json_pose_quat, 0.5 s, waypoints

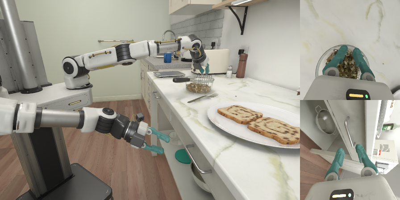R 623 100 86, 80 45 -39, 29 29 91, 28. L 574 612 236, 14 65 -75, 98 -21 0, 13. Camera 840 -263 392, -55 76 -35, 81 58 -1
{"right": {"position": [0.623, 0.100, 0.086], "rotation": [0.302, 0.381, 0.743, 0.460], "gripper": 0.028}, "left": {"position": [0.574, 0.612, 0.236], "rotation": [0.223, -0.727, -0.586, -0.279], "gripper": 0.013}}

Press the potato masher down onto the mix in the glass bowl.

{"right": {"position": [0.623, 0.099, 0.086]}, "left": {"position": [0.574, 0.613, 0.234]}}
